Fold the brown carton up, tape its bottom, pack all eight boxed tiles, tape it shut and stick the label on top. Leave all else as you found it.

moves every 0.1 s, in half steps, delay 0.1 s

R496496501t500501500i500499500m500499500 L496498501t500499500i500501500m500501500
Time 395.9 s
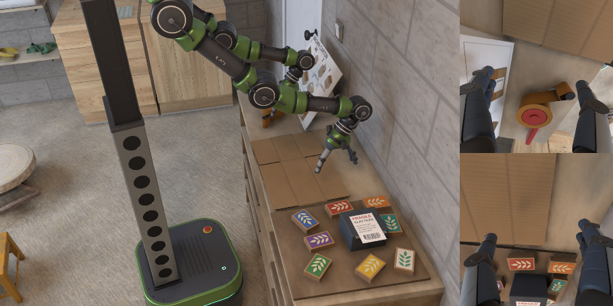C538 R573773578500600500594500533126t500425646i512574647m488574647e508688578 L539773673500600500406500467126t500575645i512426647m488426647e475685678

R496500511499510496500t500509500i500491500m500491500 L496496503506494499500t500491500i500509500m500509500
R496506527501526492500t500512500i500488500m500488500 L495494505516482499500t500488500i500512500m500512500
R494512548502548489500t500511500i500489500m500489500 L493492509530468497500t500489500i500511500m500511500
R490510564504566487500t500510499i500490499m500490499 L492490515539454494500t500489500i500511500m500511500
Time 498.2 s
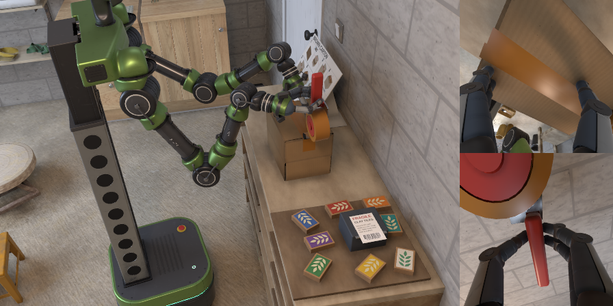C538 R552697576597503525476484596016t500483645i512515645m488516646e454770578 L540746633500600501567501426126t500575645i512426647m488426646e455733663

R484488561475498494500 Lt500500501
R483490559479498493500
R485496557481498495500 Li500505501
R487502547487498496500
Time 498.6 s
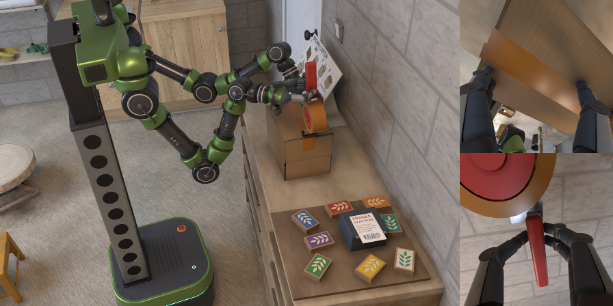C538 R549696586597503525475501597016t500483644i512516646m488516646e452770584 L540746633500600500567500426126t500575645i512426647m488426647e455732663

R491510534491500497500
R495512519 Lt500499500m500504501
Ri500485494
R499506504498498500500
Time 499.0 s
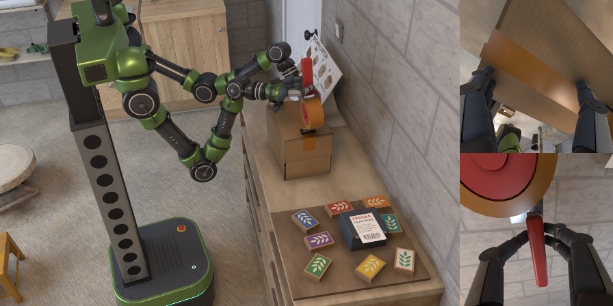C538 R548696593597503525475507597016t500483644i512516646m488516646e449772587 L540746633500600500567500426126t500575646i512427646m488426647e455733663

Li500504502m500505501
hold
Li500504502
L498504498
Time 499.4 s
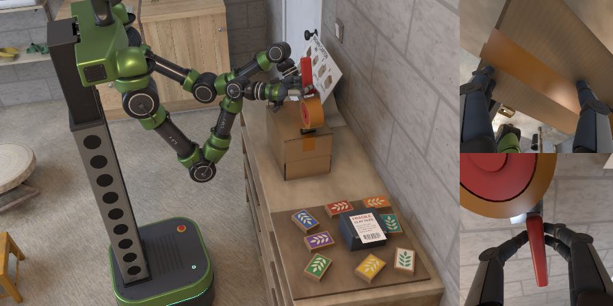C538 R548696593597502526474508596016t500483644i512516645m488516646e448772587 L540746633500600500567500426126t500575645i512426647m488426646e455733663

L498480498m500504502
L500448500
L511400502500494498500m500501501
L521362505501490494500i500498499m500498499
L533338501499486492500i500497499m500497499
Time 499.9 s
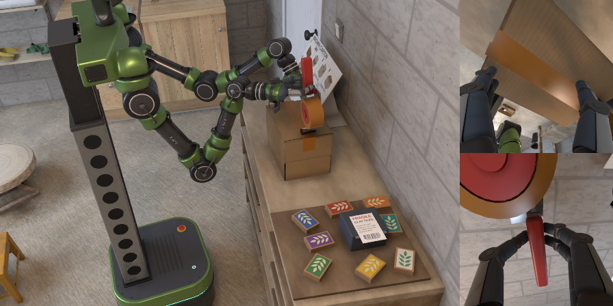C538 R548697593597502526474508596016t500483644i512516645m488516646e449772587 L540739633500600500567500426126t500575645i512430648m488430648e457729663

R497504505 L537330494498486490500i500496499m500497499
R491506522499500504500 L535328480496490487500
R487506545497498509500 L529330465495494485500
R482506566 L517334442493502485500
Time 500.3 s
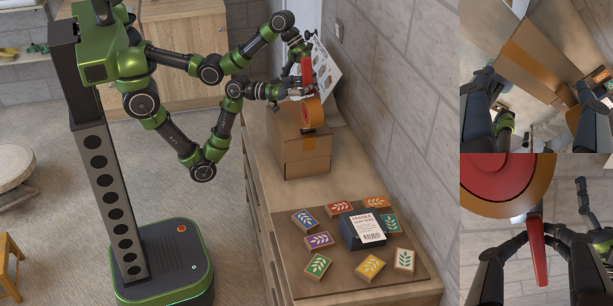C538 R547696594597502526474508596016t500483644i512516645m488516646e449772587 L547712632505600499573496432126t500575645i512426647m488427647e464708661

R481506580 L504342424495510485500
R480506586 L483364399502522486500
R480506588 L464390378510534488500
R480506586 L439434364523544492500
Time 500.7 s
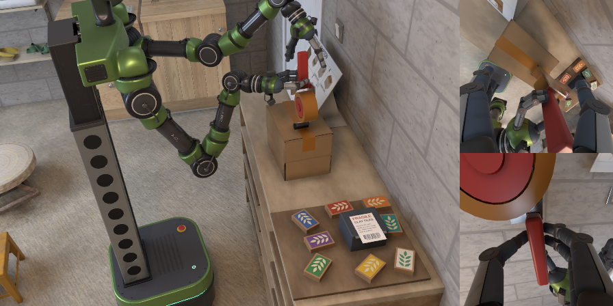C538 R545697606596505527473508596016t500483644i512516645m488516646e448771593 L549685620513599497569489428126t500575645i512426647m488426647e464685654

R480506586 L423470365532550497500
R480506588 L422502385533546501500
R480506588 L436516417529536501500
R480506590 L458516454518522501500
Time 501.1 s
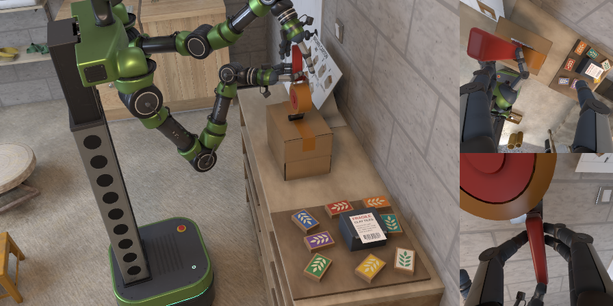C538 R541697620596505526473508596016t500483644i512516645m488516646e447770601 L538678597516598509547500412126t500575645i512426647m488426647e457672640

R481506592
R480506590
R480506590
R480506588
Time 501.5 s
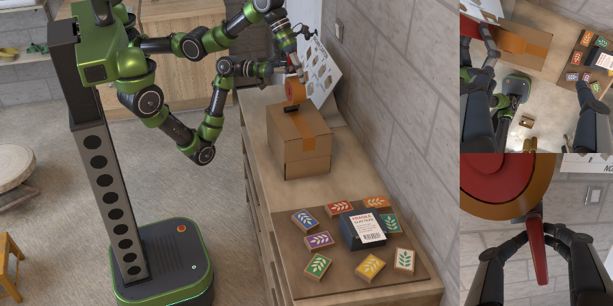C538 R538697634596505526473508596016t500483644i512516645m488516646e445768608 L533680592517597515539508408126t500575645i512426647m488426647e455671636

R480506588498498500500 L498502502
R478506591492498499500 L505518507498502502500
R479506593484498499500 L513542516497502507500
R478508601467500495500 L523574527496504511500
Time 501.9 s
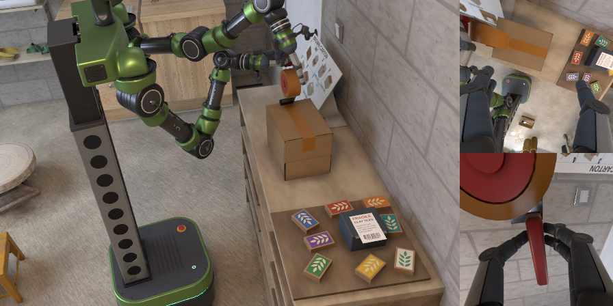C538 R535697649596505527473509596016t500483644i512516645m488516646e443766615 L534680592517597515538507408126t500575645i512426647m488426647e455672636

R477512607450500492500 L532602537494504513500
R475520609439500488500i500487495m500482492 L536626547492504515500
R473526608435498486500 L535638553488502516500
R472530602433498485500t500519492i500482494m500483493 L530644558487502518500
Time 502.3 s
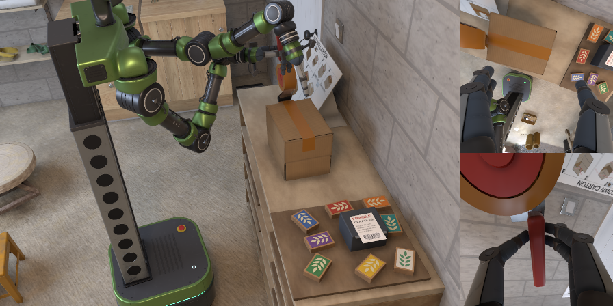C538 R532699666596508525474533591016t500483644i512518646m488516646e440764622 L539696597510599512536508407126t500575645i512426647m488426647e458680640

R472538598433498485500 L524644561487502518500
R475548593433498485500 L518640560486502516500
R478558589433498485500 L511632555486500514500
R479566582433498485500 L506618539488498512500
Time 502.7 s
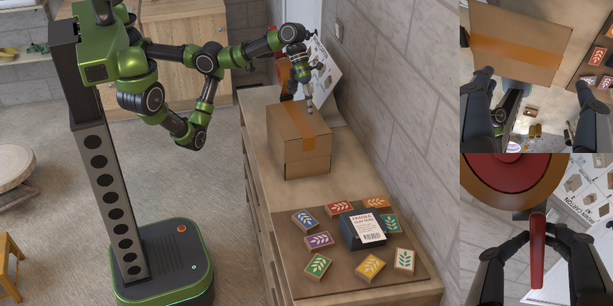C538 R528705683597510522477567571016t500484644i512518646m488516646e435764624 L544721606499600504534505406126t500575645i512426647m488426647e462694649

R480572576433498485500 L502604522492498511500
R481578568433500485500 L497582509495500509500
R483584559433500487500i500480492 L496564503
R484590553433500487500 L496550501499500504500
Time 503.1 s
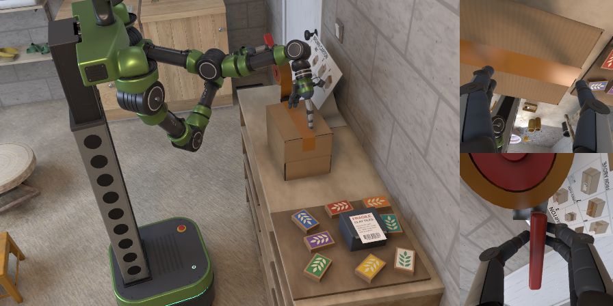C538 R526717696598509518484590540016t500484644i512519647m488516646e432766624 L545739611492600499534502406126t500575645i512426647m488426647e463703654

R487596547433498487500 L496542499499500504500
R490602540433498485500 L496528501
R491606532435498486500
R493598521443500487500 Lt500501500i500501500
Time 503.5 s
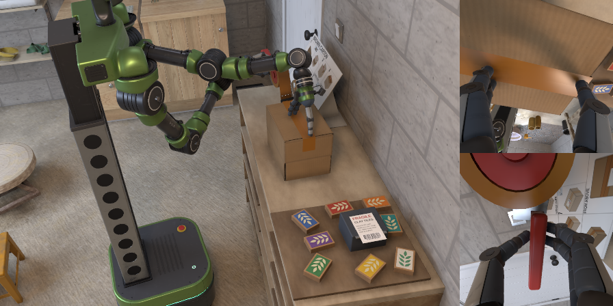C538 R524734704599508515491600503016t500484644i512519647m488515646e430768621 L545746611490599497534501406126t500575645i512425647m488426647e463703655

R496580513454500489500
R499548504470500493500 Li500502500
hold
R500506498
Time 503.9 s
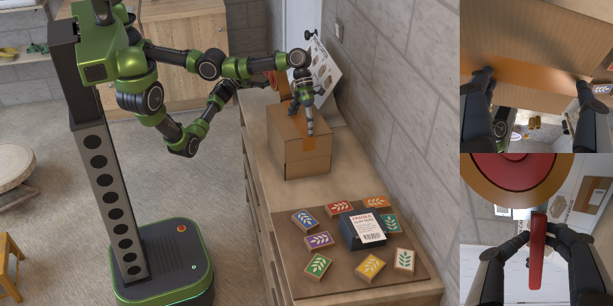C538 R523748708599506513497597475016t500484644i512519647m488516646e429769619 L545746611490599497534501406126t500576645i512425646m488426647e463702655

Lt500499501
Li500502501
R500498498496500501500
Lt500499500
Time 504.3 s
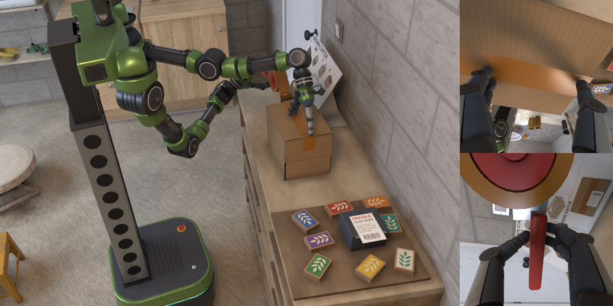C538 R523749708599506513498596473016t500484644i512519647m488516646e429769619 L545746611490599497534501406126t500576646i512425646m488426647e463703655

Rt500518493i500479491m500484494
Li500503502
R504498499496496503500
R514498498491488508500 Lt500499500
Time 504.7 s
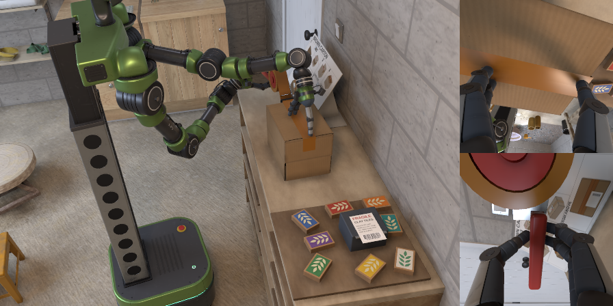C538 R523749707599507513497596473016t500484644i512519647m488515646e429770618 L545746611490599497534501406126t500575645i512425646m488426647e463703655

R519500495489482510500
R519500491491484510500 Li500504501
R512500486493490505500
R507500483
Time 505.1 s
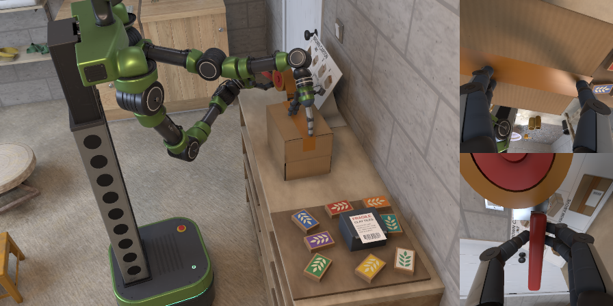C538 R526750707597513521494595469016t500483645i512518647m488515646e429771615 L545746611490599498534501406126t500576645i512425646m488426647e463702655

R503500483
Lt500498501
R501498492m500487495
Li500504502
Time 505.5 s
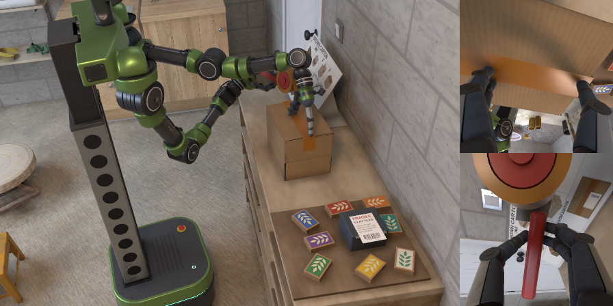C538 R527750705597514522494594467017t500482645i512519647m488514645e429772613 L545746611490599498534501406126t500576645i512425646m488426647e463702655

Lt500497502
hold
hold
R497498505499508492500
R492500511500516486500
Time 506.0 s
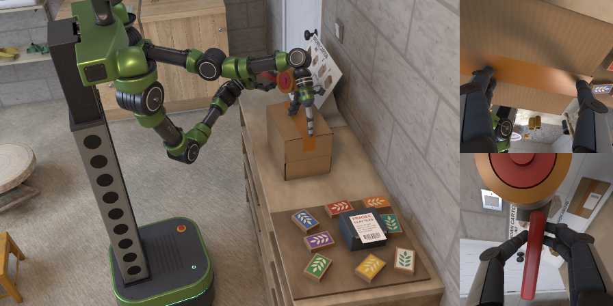C538 R527750705597514522494594467017t500482645i512519647m488514645e429772613 L545746611490599497534501406126t500575646i512425646m488426647e463702655

R487500518501524480500
R483498521500530476500 Li500505502
R485498517500532474500
R486498512500532474500
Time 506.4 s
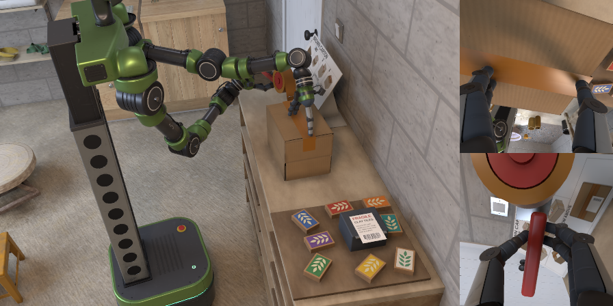C538 R525750708600503508500595469017t500482645i512519647m488514645e430769619 L545746611490599497534501406126t500575646i512425646m488426647e463702655

R489500506500530476500t500520491i500478490m500488496
R488500504500526478500
R492498503 Li500506502
R494496501499508492500 Lt500497500
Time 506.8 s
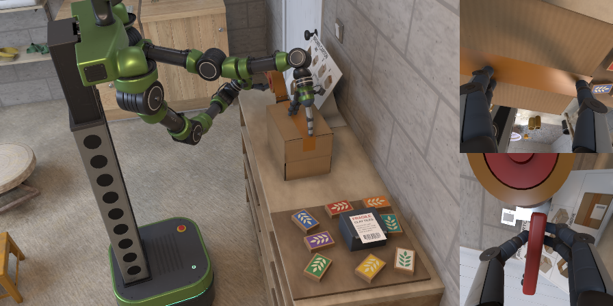C538 R523750709599489491508595469017t500483645i512519646m488514646e433762630 L545746611490599497534501406126t500575646i512425646m488426647e463702655

hold
R500498498
hold
Li500506503
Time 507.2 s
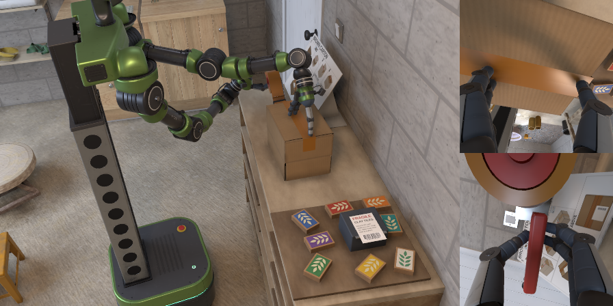C538 R523750709598487489509595469017t500483645i512519646m488515646e433760632 L545746611490599498534501406126t500575645i512425646m488426647e463702655

Lt500497502
hold
hold
Li500506502
R500498498
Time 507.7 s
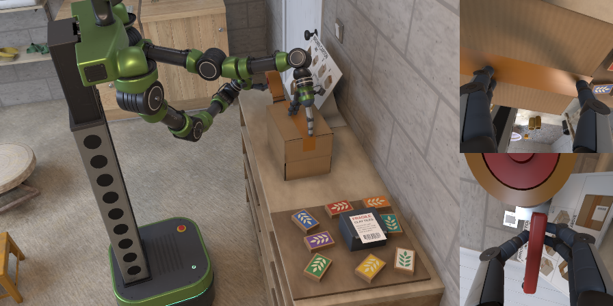C538 R523750709599487489509595469017t500483645i512519646m488515646e434760632 L545746611490599498534501406126t500575645i512426647m488426647e463702655

hold
Li500506502
Lt500497502
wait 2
R502496498497494505500
